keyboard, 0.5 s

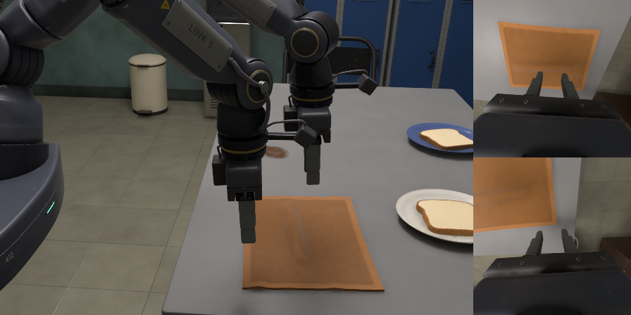R 22 425 694, 7 100 -1, -4 0 -100, 38. L 130 390 815, 6 100 0, -3 0 -100, 37. Camera 532, 0 41 91, 100 -1 0

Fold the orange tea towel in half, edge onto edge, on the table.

R> d9 f53 s3 q1 l1 L> d58 f65 s100 l1
